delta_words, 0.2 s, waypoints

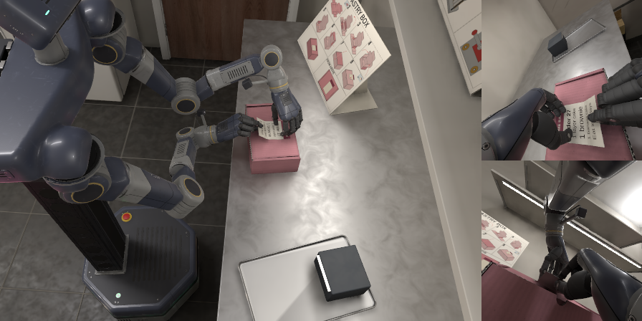R 81 1026 819, 94 33 9, 33 -94 -5, 0, tips 16 40 124, 17 51 125, 6 45 63, -10 43 56, -22 42 51. L 154 1035 824, -1 100 1, -51 -1 86, 33, tips 16 -22 124, 21 -70 125, 4 -70 125, -12 -72 121, -28 -74 109. Base. Camera 1130, 2 83 56, 100 -2 0

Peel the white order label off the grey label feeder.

R up 4 tipaway 0t500498500i500502500m500499501r500500500l500500500 L left 1 down 8 tipaway 0 close 11t500492499i500504499m500501500l500501500 B500500500
